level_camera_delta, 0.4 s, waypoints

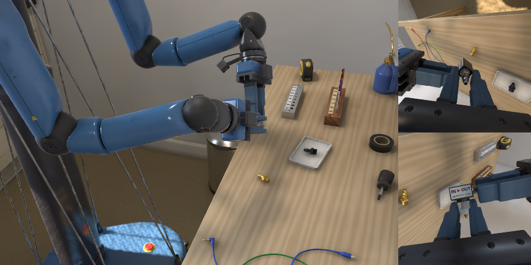R 111 624 877, 63 55 55, 7 -74 67, 20. L 107 617 926, -1 75 -66, 59 54 60, 23. Camera 769, -4 59 81, 100 6 0

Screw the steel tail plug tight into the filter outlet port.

R500500500500500500481 L499500500501429563500
